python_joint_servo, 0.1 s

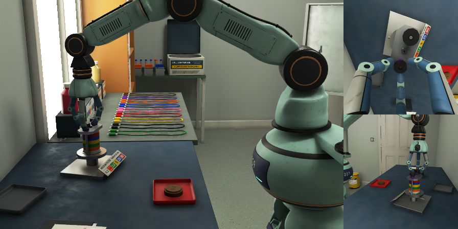R joints 12 52 60 1 64 -163, 635 -143 172, 0 -1 -100, -87 49 0, 35, tips 0 -25 146, 22 13 147, -22 13 147. Torso joints 319. Base. Camera 416 1029 516, -5 -96 -26, -100 5 0
arm.servo_j([0.218, 0.912, 1.051, 0.010, 1.110, -2.847])
arm.gripper.move(0.035)
arm.move_thumb(0.000, -0.025, 0.146)
arm.move_index(0.022, 0.013, 0.147)
arm.move_middle(-0.022, 0.013, 0.147)
torso.move(0.319)
base.move(0.000, 0.000, 0.000)

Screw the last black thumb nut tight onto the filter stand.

arm.servo_j([0.218, 0.912, 1.050, 0.010, 1.110, -2.845])
arm.gripper.move(0.024)
arm.move_thumb(0.000, -0.020, 0.146)
arm.move_index(0.017, 0.010, 0.147)
arm.move_middle(-0.017, 0.010, 0.147)
